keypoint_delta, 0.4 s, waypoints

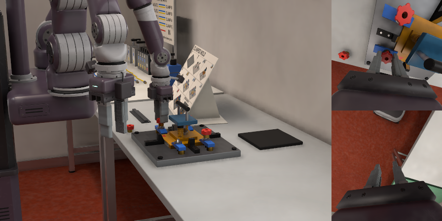R -121 341 1130, 0 100 -1, 67 0 75, 34. L -22 506 1813, 0 100 0, 45 0 -89, 31. Base. Camera 592, 0 26 97, 100 1 0

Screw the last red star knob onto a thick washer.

R500500500 L497470502508500490495501507 B500500500
